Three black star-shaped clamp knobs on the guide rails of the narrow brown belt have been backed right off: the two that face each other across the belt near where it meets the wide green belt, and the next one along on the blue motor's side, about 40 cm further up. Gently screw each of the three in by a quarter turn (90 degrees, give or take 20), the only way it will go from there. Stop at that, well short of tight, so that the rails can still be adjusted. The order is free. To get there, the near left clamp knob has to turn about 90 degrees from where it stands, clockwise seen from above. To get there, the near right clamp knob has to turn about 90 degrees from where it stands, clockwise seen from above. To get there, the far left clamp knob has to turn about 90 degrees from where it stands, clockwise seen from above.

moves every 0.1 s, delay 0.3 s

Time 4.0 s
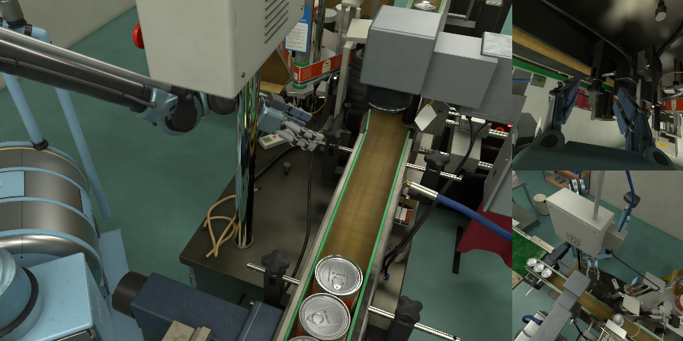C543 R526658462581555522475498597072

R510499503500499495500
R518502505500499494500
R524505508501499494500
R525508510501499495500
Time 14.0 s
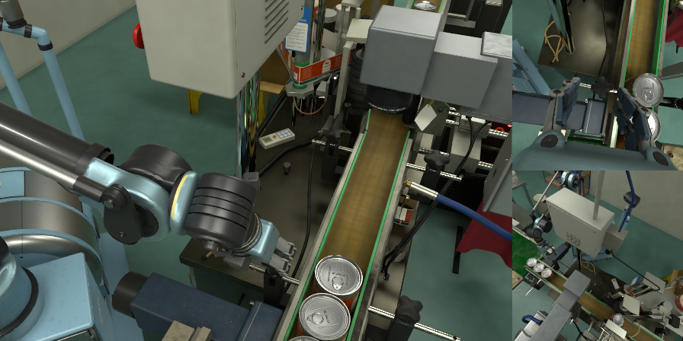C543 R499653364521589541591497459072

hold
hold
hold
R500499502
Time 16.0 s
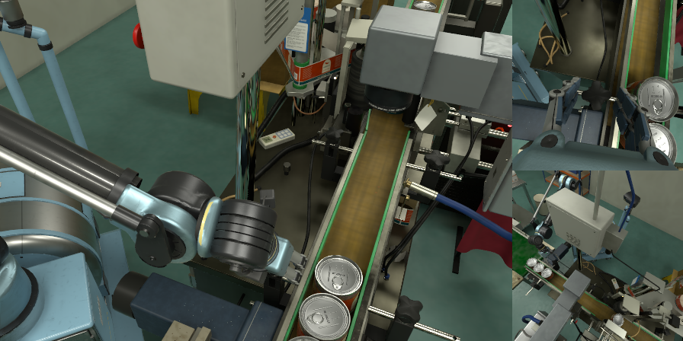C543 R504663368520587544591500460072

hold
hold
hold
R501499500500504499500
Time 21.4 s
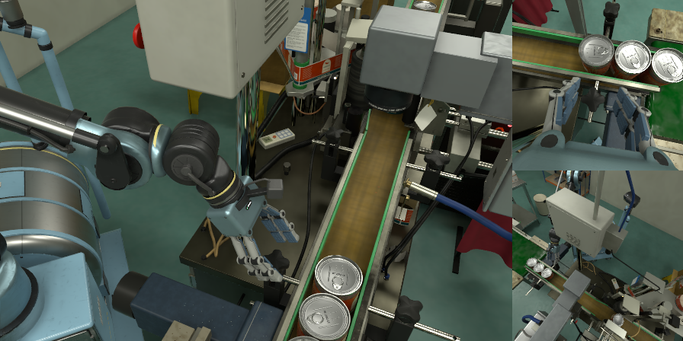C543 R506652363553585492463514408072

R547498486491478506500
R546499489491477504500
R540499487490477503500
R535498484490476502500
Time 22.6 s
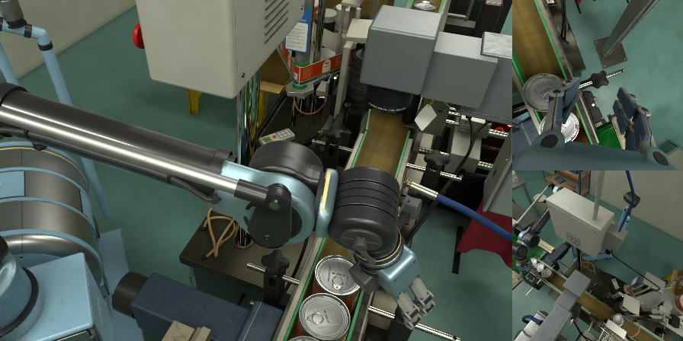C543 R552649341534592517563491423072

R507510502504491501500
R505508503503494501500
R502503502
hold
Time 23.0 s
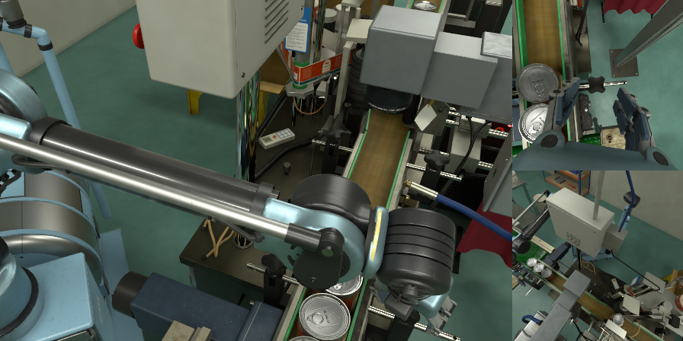C543 R556652340527592530577499436072

hold
R500500501
R501506504
R503513506
R504517507500501499500
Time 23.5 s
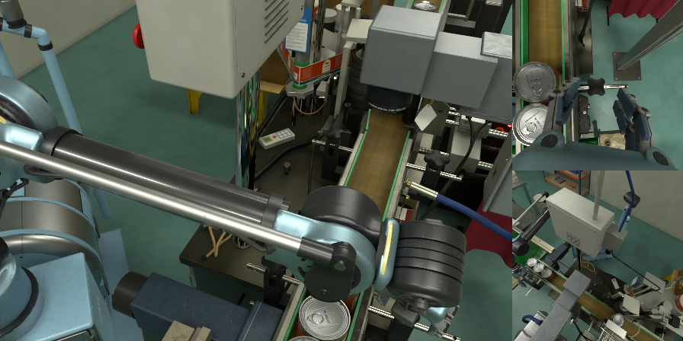C543 R557653340525591533579500439072

R504517507
R503513507
R502509505
R501504503
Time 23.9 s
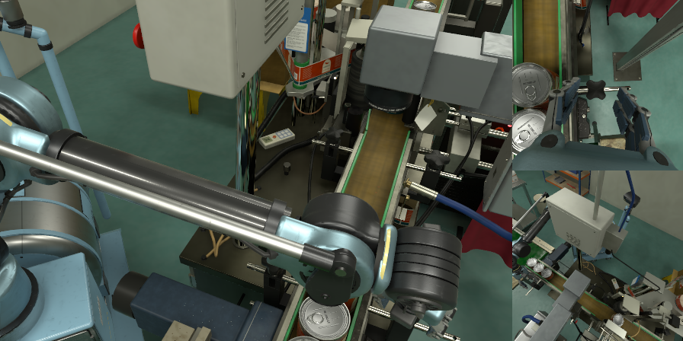C543 R559659342526591533579500438072

hold
R500499501499500500467
hold
hold
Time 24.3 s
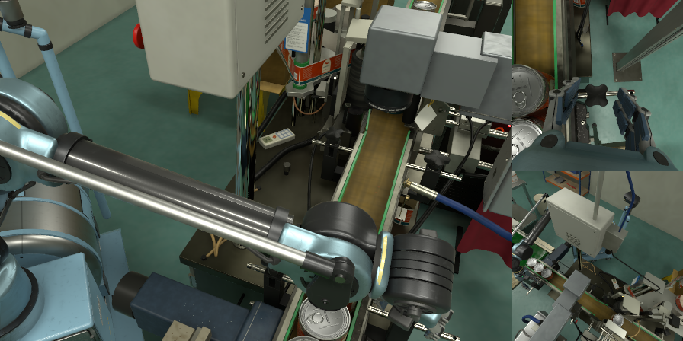C543 R560663344526591533579500438072

R500499500500500500500
hold
hold
R501499499500501500500
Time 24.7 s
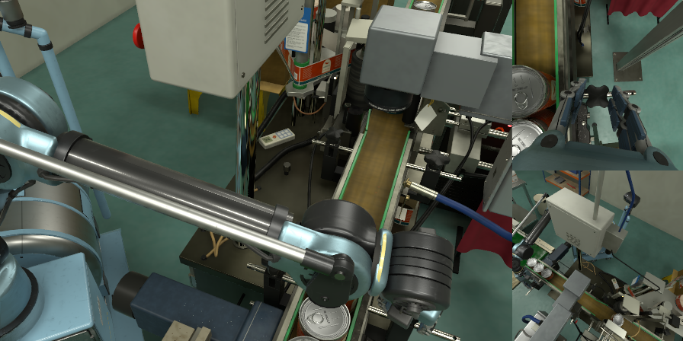C543 R559663344526591532579500439050

R501499499500504500500
R501499499500509500500
R501499499500514500500
R501499499500517500500
R501499499500519500500
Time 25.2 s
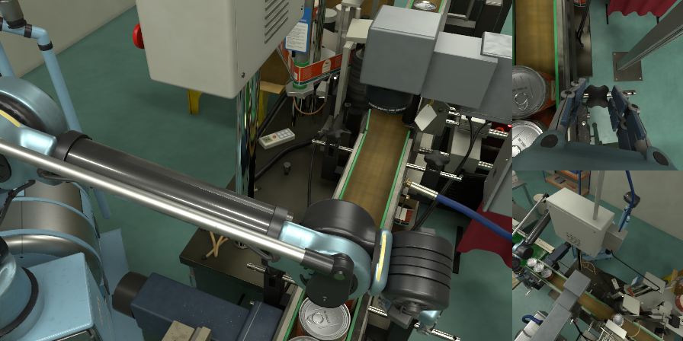C543 R559663344526591532578500437050

R501499499500520500500
R501499499500520500500
R501499499500520500500
R501499499500520500500
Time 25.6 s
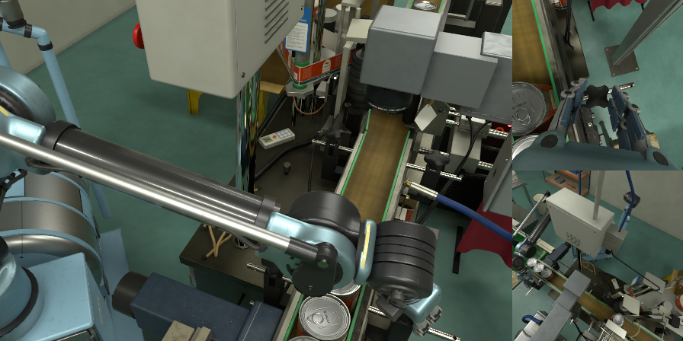C543 R559663344533591525561500421050

R501499499500520499500
R501499499500520499500
R501499499500520499500
R501499499500520500500
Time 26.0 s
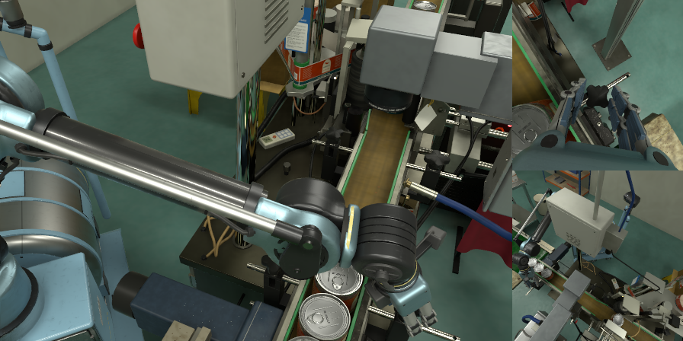C543 R559663345538591515536500407050

R501499499500519500500
R501499498499519500500
R501499498499520499500
R501499498499520499500
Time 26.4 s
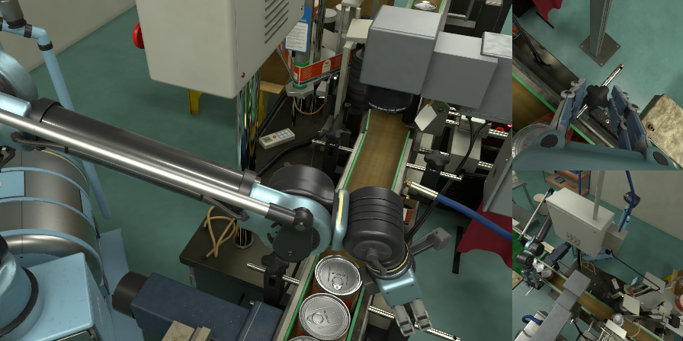C543 R559663345541591503508500400050

R501499498499520500500
R501499498499520500500
R501499498499520500500
R501499498499519500500
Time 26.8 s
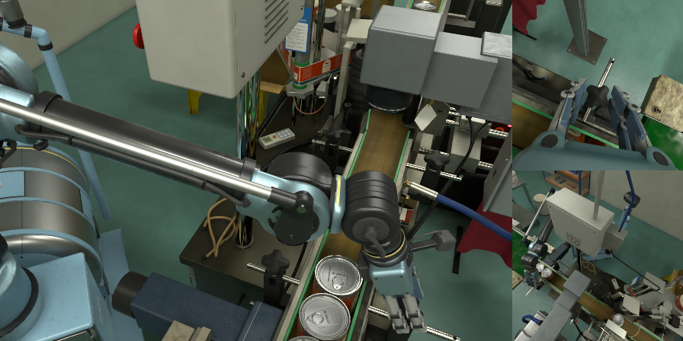C543 R559663345540591492480500402050

R501499498499518500500
R501499498499515500500
R501499498499511500500
R501499498499507500500
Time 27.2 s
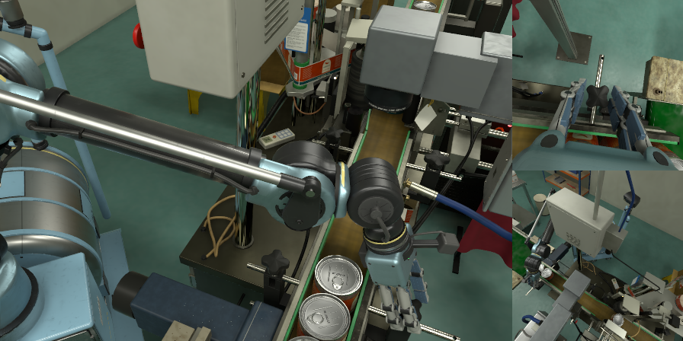C543 R559663345535591480450500413050

hold
hold
R500499501500500500500
hold
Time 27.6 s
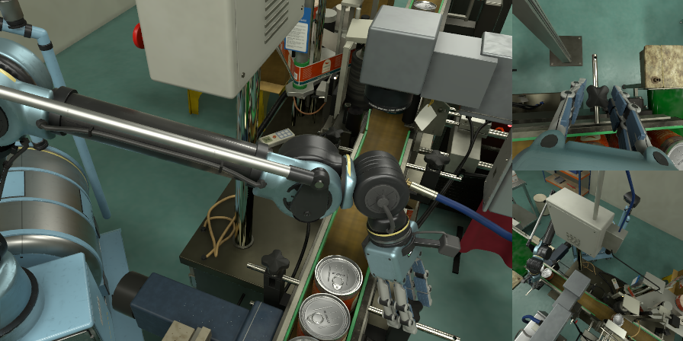C543 R559663345532591475439500421050

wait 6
R499499501500500500522
hold
hold
R500499501
hold
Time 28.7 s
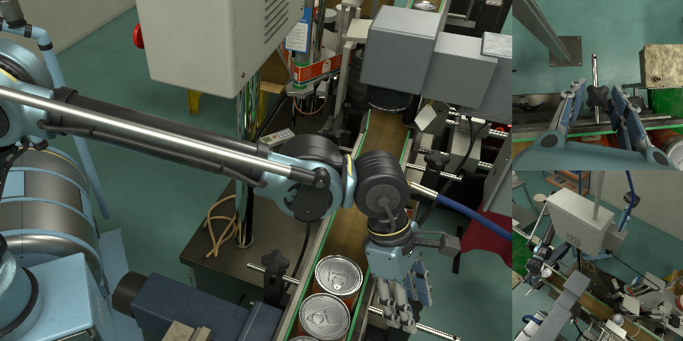C543 R559663345532591475439500421050

R499495500
R498490500499500499500
R499483500500499498500
R499476501501497498500
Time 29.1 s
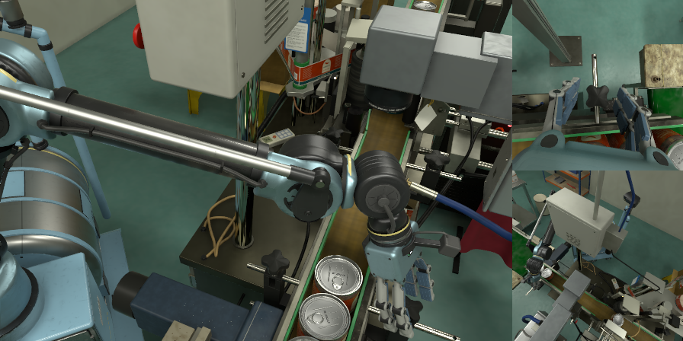C543 R559663345532591475439500421072

R499469499502494497500
R499463499503492495500
R495460500503489496500
R489457504501487498500
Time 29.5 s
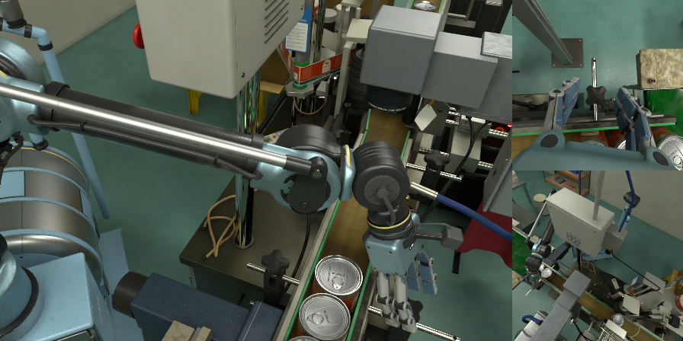C543 R559655345535591477441502419072

R486460506499487500500
R484465505497488502500
R486473503496490503500
R489479503496493503500
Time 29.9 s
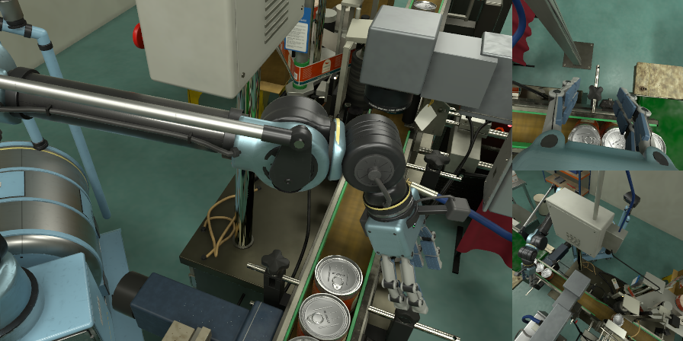C543 R556637345542590487456507410072

R493486502497496502500
hold
hold
hold
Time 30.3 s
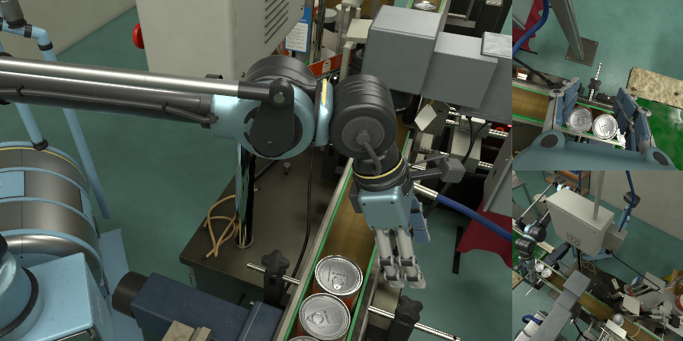C543 R551627346540591488467501405072

hold
hold
hold
hold
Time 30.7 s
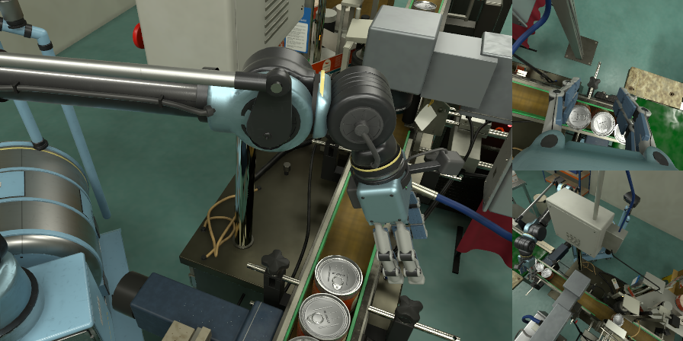C543 R550626346539591487469500405072

hold
hold
hold
hold
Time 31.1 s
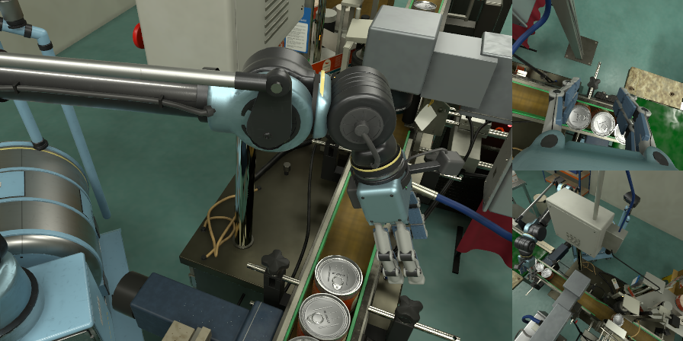C543 R550626346539591487469500405072

hold
hold
hold
hold
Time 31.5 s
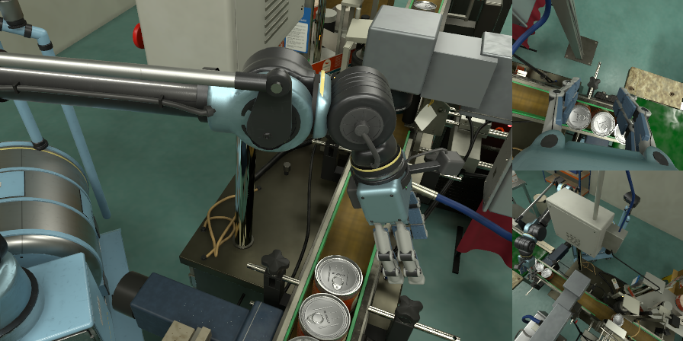C543 R550626346539591487469500405072

done
